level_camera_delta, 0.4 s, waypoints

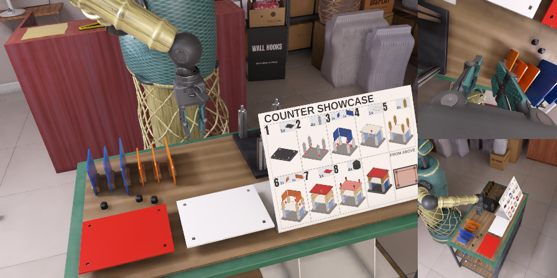R -83 536 859, 0 100 2, -97 0 -24, 31. Camera 1491, -4 56 83, 100 8 0

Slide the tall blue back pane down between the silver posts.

R352511494501500501496
